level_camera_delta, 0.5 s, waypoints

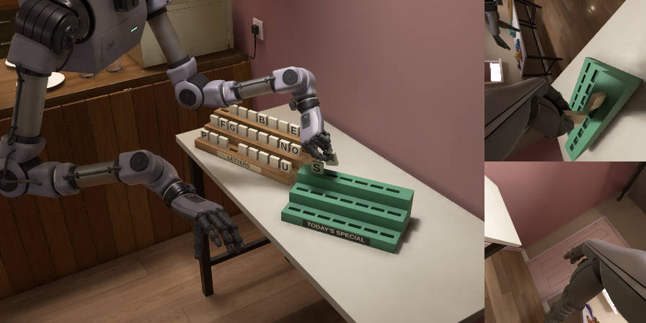R -82 751 877, 23 79 -57, 79 -49 -37, 96, tips 15 -12 123, 26 105 124, 5 106 125, -16 106 122, -40 102 103. L 216 784 1318, 67 73 -14, 48 -28 83, 7, tips 15 -35 124, 21 -59 125, 5 -57 125, -12 -43 55, -28 -40 51. Base. Camera 965, -2 52 86, 100 4 0

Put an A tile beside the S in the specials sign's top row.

R500500500500500500500t500500500 L501526499501501499493t500489496i500505498m500506497r500500500l500500500
